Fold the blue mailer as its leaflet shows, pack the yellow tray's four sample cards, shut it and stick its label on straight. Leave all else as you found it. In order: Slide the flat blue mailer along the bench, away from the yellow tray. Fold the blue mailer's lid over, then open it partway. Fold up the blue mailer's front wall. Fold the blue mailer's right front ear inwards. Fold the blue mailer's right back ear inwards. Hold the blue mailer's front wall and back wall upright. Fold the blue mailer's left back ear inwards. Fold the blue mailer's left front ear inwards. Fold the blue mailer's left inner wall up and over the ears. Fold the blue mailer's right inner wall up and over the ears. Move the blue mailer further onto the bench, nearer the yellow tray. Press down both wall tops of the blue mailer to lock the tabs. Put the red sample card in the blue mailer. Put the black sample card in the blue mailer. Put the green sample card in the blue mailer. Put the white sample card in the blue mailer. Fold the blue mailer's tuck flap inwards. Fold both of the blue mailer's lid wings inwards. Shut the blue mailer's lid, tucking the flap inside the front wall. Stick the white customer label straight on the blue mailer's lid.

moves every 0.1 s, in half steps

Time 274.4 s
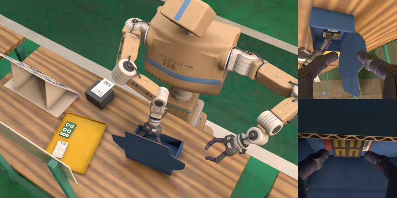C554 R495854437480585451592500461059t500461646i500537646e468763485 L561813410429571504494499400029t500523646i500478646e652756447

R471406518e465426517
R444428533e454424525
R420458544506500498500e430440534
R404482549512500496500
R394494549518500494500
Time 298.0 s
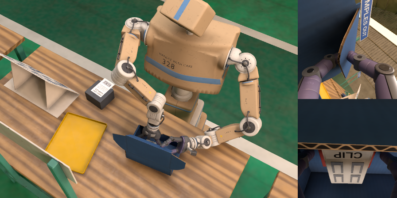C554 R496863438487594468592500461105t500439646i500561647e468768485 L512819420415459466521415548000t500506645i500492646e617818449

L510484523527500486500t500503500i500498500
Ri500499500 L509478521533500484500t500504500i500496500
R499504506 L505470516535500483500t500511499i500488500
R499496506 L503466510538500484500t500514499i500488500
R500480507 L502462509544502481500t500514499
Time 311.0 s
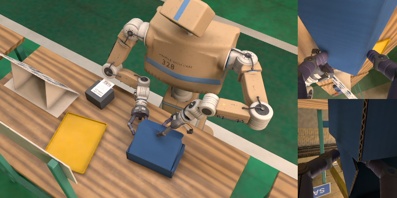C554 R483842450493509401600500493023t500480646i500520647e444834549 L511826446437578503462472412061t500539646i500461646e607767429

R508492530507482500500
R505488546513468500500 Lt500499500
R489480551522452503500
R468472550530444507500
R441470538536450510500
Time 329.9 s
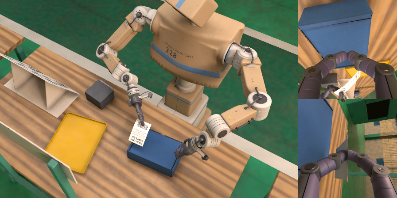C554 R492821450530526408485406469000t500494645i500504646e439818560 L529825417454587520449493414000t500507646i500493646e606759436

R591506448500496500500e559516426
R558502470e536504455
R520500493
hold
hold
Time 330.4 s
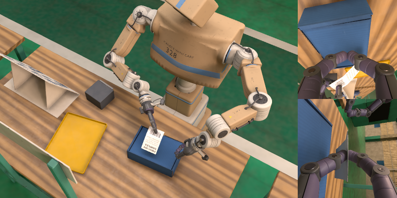C554 R504823442531526409486406469000t500494645i500504646e448820550 L529825417454587520449493414000t500507646i500493646e606759436

hold
hold
R498498504
hold
hold
hold
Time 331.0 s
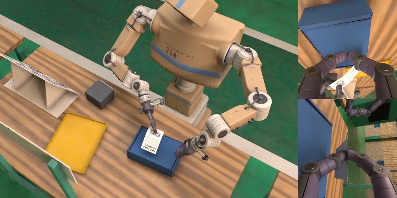C554 R504823442531526409486406469000t500494645i500504646e448820551 L529825417454587520449493414000t500507646i500493646e606759436

R498526504 L473504508t500498499
R498554504 L447512510500498500500t500502500i500499500
R498554504503500498500 L439518512t500505500i500495500
R502540509506500495500 L441518512t500506500i500494500
R505526514518500491500 L450518513
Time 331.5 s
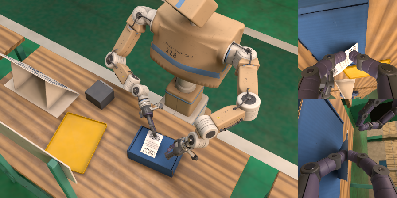C554 R504833443532528409484407466000t500494645i500504646e450824554 L517829419454587520450493414005t500511646i500490646e595761437

R507522515529500488500 L457520513500498500500t500502500
R506518511530500487500 L461522512
R503516508530500487500 L465524514t500499500i500501500
R501516504530500487500e494474466 L471524515i500501500
R498514501526500488500e496472465 L475526514
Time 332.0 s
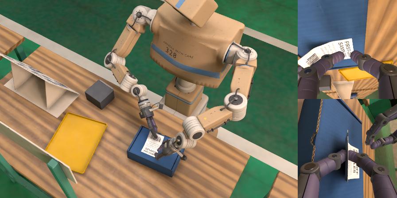C554 R505840445536546419474422443000t500494645i500504646e449820549 L507836422454587520450494413008t500513646i500488646e584765440

R499508498518498491500e499480473 L481526512
R500502500512498496500 L490526510
R500500503506500498500 L498524507
L501518504
L499508506
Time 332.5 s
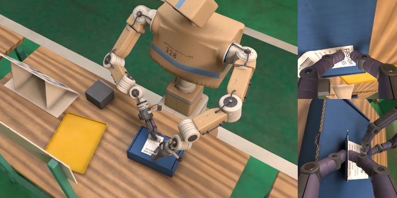C554 R505842445539553424470429436000t500494645i500504646e449817545 L504843423454587520450493413007t500512646i500489646e581769441

R501496502 L496498505i500500501
L490490507
L485482509
L480488513
L479498516
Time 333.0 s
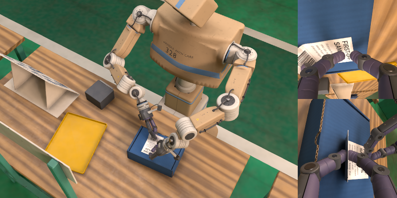C554 R505842445539552424470429436000t500494645i500504646e449817545 L500842424454587520450493413007t500512646i500489647e578768442

L485510514
L493514508
L501512504498500501500
L502512503494500502500
Rt500524485i500466476 L503514500482500506500
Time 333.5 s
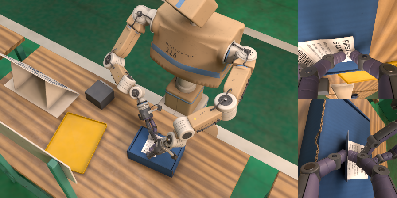C554 R505842445539553424471429436000t500494645i500504646e449817545 L498843426453586519450492414006t500512646i500490645e577770442

L503514500473500511500i500498502
L503512500479498509500
L503512498i500497504
Li500495504
Li500494505
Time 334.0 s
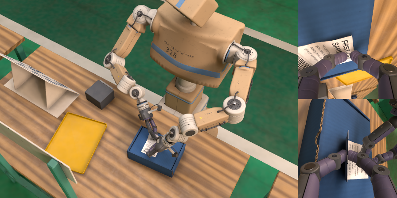C554 R505842445539553424470429436000t500494645i500504646e449817545 L498843426448585508451478416003t500512646i500493644e585771439

Li500493505
Rt500518490i500473484 Li500492505
Rt500506497i500490495 Li500491505
R502496503502500499500t500499500i500501500 L502514499i500490506
R502496503504500499500t500497500i500503500 Li500489506
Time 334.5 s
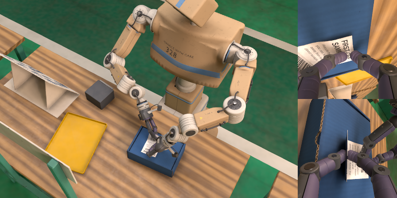C554 R505842445539553424470430435000t500493645i500505646e449817545 L498843426448585507451478416003t500512646i500492645e585771439

R502494503506500498500t500495500i500505500
R502494503511500494500t500491500i500510500 Li500487506
R502494503518498491500t500491500i500508500
R504492505526498488500t500493500 Li500486506
R506492508527500486500t500495500 L503516500i500486507
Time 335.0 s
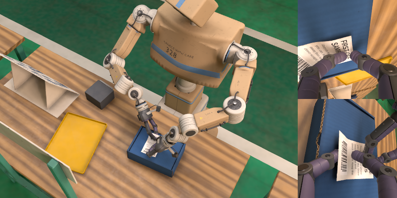C554 R504842445542560432466441427015t500483646i500514646e449813540 L498843426448585508451478416004t500512646i500491645e585771439

R507492512526500488500t500496500 Li500486507
R509488515521498489500 Li500486507
R511488521514498495500 Li500485506
R513488523508498497500t500495501
R514488525
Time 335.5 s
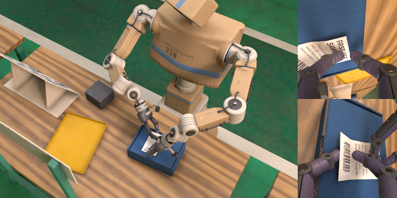C554 R505842447546567442462455419015t500483645i500515646e450808535 L498842426448585508451478416009t500512646i500487647e585771439

R515488526
R515486529 Li500491505
R516486531 Li500494504
R504494515t500503500
Rt500505500 Li500493504
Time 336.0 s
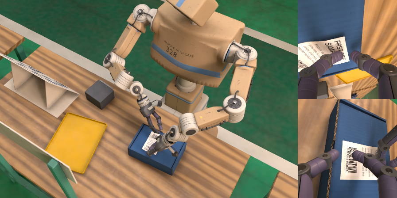C554 R509839453547567442463456418019t500479646i500515646e450810537 L498842427448585508451478416010t500512646i500486647e584771439

hold
Li500494504
Rt500501500 Li500495504
Li500496504
R503498500 Li500496503
R503498498 Li500496503
Li500497503
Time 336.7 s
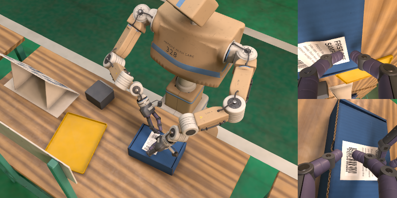C554 R509839453547567443463456418014t500484646i500515646e450810536 L498842427448585509451478416010t500512646i500486647e584771439

hold
Li500498503
hold
R494496505 L504512495505500494500t500511500i500485502
R483492513 L503492500520504487500i500483502
R473486518 L511482524526504485500i500482501
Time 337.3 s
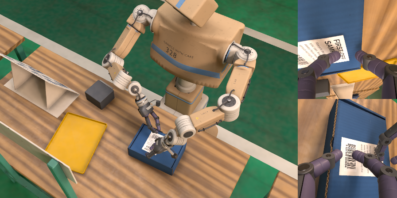C554 R506839454547567443462457418014t500484646i500515646e448810537 L498842427453586519449491415029t500522646i500477649e579770441

R469480522 L526484563521502489500i500485500
R468476524 L534500567512500493500i500500498
R463478524 L527516545i500506498
R451476518e462474519 L513520520500502500500i500507499
R439472516e451460522 L503514508492502503500
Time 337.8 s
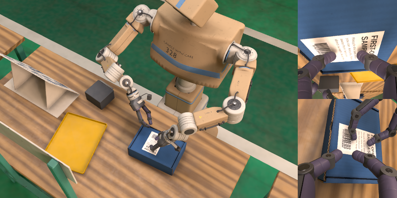C554 R494833459547567442463456418014t500484646i500515646e440806543 L503843438456586525448498415032t500523645i500474647e584771439

R429468517e450454526 L502508506488500504500i500503499
R425466515e451452528 L502508503488500504500t500495499i500509498
R423466511e460456526 L500504500492500503500t500490497i500516496
R425466510 L499494498498498501500t500486495i500522493
R429466509e473462521 L491486502504498499500t500505502i500497502
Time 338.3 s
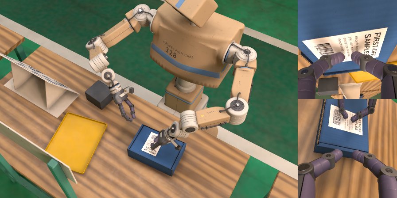C554 R474824462547567443462456418014t500484646i500515646e428795550 L503843438454587520448492415004t500512642i500491641e587772439

R442472510e475460520 L485482509509500495500
R458478507e483468513 L480488513511500494500
R479488506 L478500514508500497500
R497494502 L484510512
R503496500 L495514506498500501500
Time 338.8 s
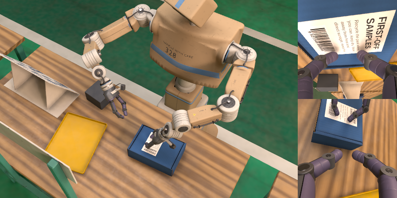C554 R466821463548567443463456418014t500484646i500515646e424788554 L497843441457587526448499415029t500523646i500477647e579771441

L502512503492500503500
L505510504486500505500
L505506504488500504500t500502500
L506502501494500502500t500501500
L511496494500500500500i500498502
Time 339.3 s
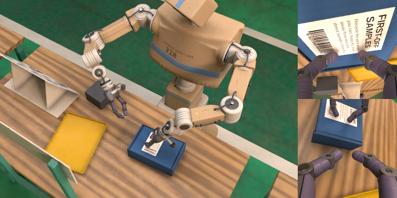C554 R466821463547567443463456418014t500484646i500515646e424788554 L497843441454587520448492415029t500524646i500478646e582772440

L520484490508500497500
L536482485511500494500i500498501
L556490474509500495500i500500499
L554504476508500497500
L535516486i500501500
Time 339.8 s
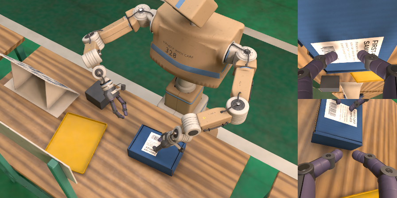C554 R466821463547567443463456418014t500484646i500515646e424788554 L508842435457586526448500414031t500524646i500477646e588770438

L516518498496500501500
L505510504486500505500
L505508504486500505500
L506508501491500505500
L504508499494500502500i500499501
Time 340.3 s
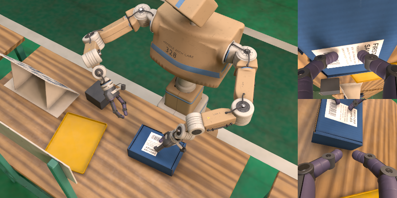C554 R466821463547567443463456418014t500484646i500515646e424788554 L509843435453586520448491415029t500524646i500478646e593772437

hold
Li500498501
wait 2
Li500499502
hold
R504498502
Li500498502
hold
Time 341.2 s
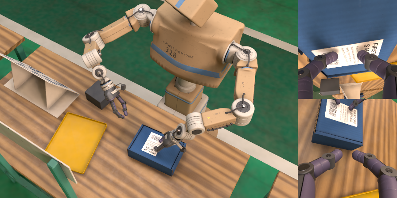C554 R466821463547567443463456418014t500484646i500515646e424788554 L508843435453586519448491415030t500524646i500477646e593772437

Li500498502
hold
L504504499
L509484498
R504496502 L513462497i500498502
L519446495497500502500i500499500
L534448492i500501499
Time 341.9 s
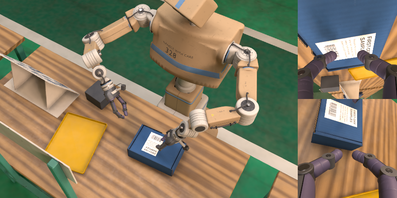C554 R466821463547567443463456418014t500484646i500515646e424788554 L512836434453586518448489415032t500524646i500475648e596769437

L550452487496500501500
L564456481496498501500i500501499
L580458476495498504500
L592464472494500502500
L600468469492500503500e585484513
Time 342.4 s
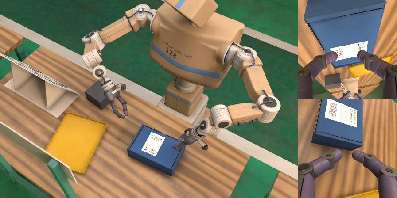C554 R466821463547567443463456418014t500484646i500515646e424788554 L532825427451586512450483415031t500524646i500477647e615764436

L601476470492498503500e587488518
L602480469492498503500
L598484470494498502500
L558490483
L519496498
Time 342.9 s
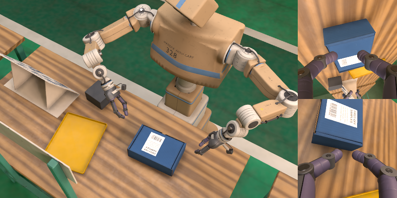C554 R466821463547567443463456418014t500484646i500515646e424788554 L554821420448585507452478415031t500524646i500477647e637762442

hold
L497496502
hold
hold
hold
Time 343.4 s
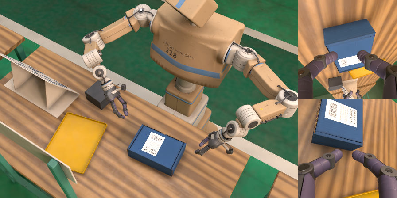C554 R466821463547567443463456418014t500484646i500515646e424788554 L554821420449585507452478415031t500524646i500477647e637762442

hold
hold
hold
hold
hold
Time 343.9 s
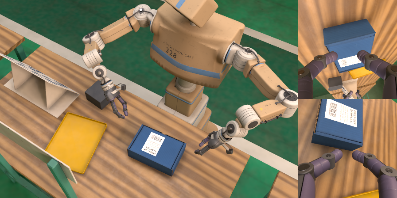C554 R466821463547567443463456418014t500484646i500515646e424788554 L554821420449586507452478415031t500524646i500477647e637762442

done
